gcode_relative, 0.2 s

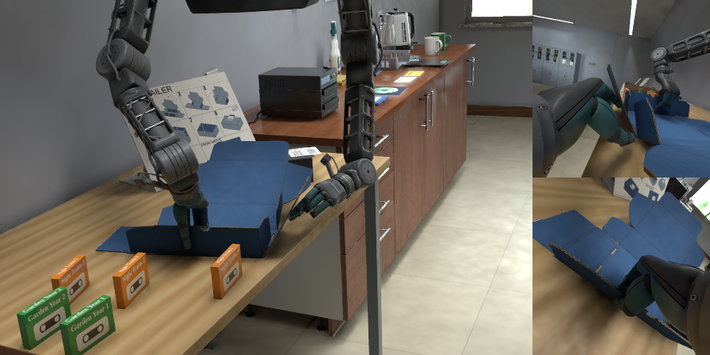R 413 -57 35, 15 2 -99, -98 -14 -15, 0, tips 15 34 122, 20 47 125, 3 47 123, -11 45 120. L 248 143 44, 51 -70 -51, -84 -27 -47, 39, tips 16 -10 125, 15 -84 126, 6 -43 72, -10 -40 64. Base. Camera 1730 561 644, -90 -29 -31, -29 96 -7

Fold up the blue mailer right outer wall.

T2 G91 G1 X0.3 Y-15.1 Z0.7 A-0.4 B-0.1 C-0.4 S50.9
T2 M100 (thumb) -0.7 18.5 0.2
T2 M100 (index) -0.8 -18.2 -0.4
T2 M100 (middle) 0.0 -0.1 2.9
T2 M100 (ring) 0.0 0.0 3.5
